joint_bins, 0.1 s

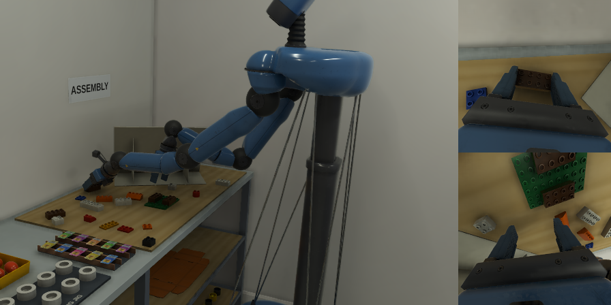R joints -28 26 94 0 -105 36, 555 39 87, 21 11 -97, 12 98 14, 69. L joints -5 43 41 15 -36 160, 829 122 39, 74 -21 -64, -27 -96 0, 62. Torso joints 647. Base. Camera -311 1696 690, 31 -92 -25, -94 -33 6

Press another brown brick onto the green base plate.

128 129 128 128 128 128 188 127 123 142 126 122 133 142 128 128 128 128
